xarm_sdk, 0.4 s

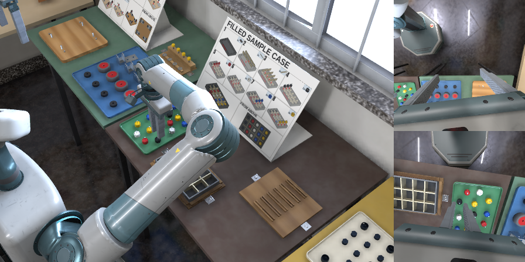R 518 -1 52, 0 0 -100, 14 99 0, 24. L 352 505 276, 0 0 -100, 0 100 0, 128. Base. Camera -54 -776 1093, 47 49 -74, 71 -70 -1
right.set_servo_cartesian([517.7, -1.3, 52.2, 179.9, 0.1, 171.7])
right.set_gripper_position(158)
left.set_servo_cartesian([352.1, 504.8, 275.7, -179.8, -0.1, -180.0])
left.set_gripper_position(850)
base.move(0.0, 0.0, 0.0)

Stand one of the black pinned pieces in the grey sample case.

right.set_servo_cartesian([517.4, -3.1, 36.5, 180.0, 0.0, 172.2])
left.set_servo_cartesian([352.2, 504.8, 275.7, -179.9, -0.1, -180.0])
base.move(0.0, 0.1, 0.0)
